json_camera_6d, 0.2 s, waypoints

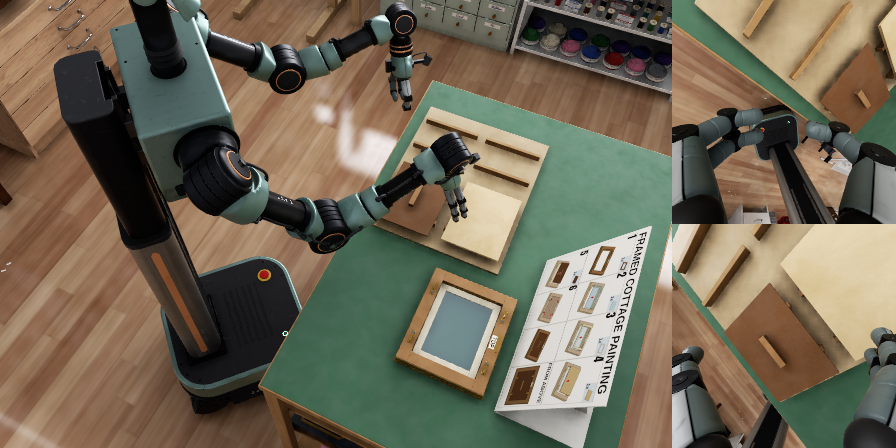R 265 -98 1533, 8 23 97, 43 87 -24, 126, tips 0 -94 133, 12 94 134, -12 93 134. L 181 -327 1675, 8 79 61, 17 59 -79, 41, tips 0 30 129, 12 -29 131, -12 -29 131. Base. Camera 2153, -2 -55 -84
{"right": {"position": [0.265, -0.098, 1.533], "rotation": [0.897, -0.441, 0.028, 0.435, 0.868, -0.240], "gripper": 0.126, "thumb": [0.000, -0.094, 0.133], "index": [0.012, 0.094, 0.134], "middle": [-0.012, 0.093, 0.134]}, "left": {"position": [0.181, -0.327, 1.675], "rotation": [0.981, -0.170, 0.089, 0.174, 0.589, -0.789], "gripper": 0.041, "thumb": [0.000, 0.030, 0.129], "index": [0.012, -0.029, 0.131], "middle": [-0.012, -0.029, 0.131]}, "base": [0.000, 0.000, 0.000]}

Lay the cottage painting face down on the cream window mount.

{"right": {"position": [0.286, -0.091, 1.532], "rotation": [0.815, -0.580, 0.000, 0.559, 0.786, -0.265], "gripper": 0.126, "thumb": [0.000, -0.091, 0.135], "index": [0.012, 0.090, 0.136], "middle": [-0.012, 0.090, 0.136]}, "left": {"position": [0.181, -0.327, 1.675], "rotation": [0.981, -0.170, 0.089, 0.174, 0.589, -0.789], "gripper": 0.041, "thumb": [0.000, 0.029, 0.129], "index": [0.012, -0.029, 0.131], "middle": [-0.012, -0.028, 0.131]}, "base": [0.000, 0.000, 0.000]}
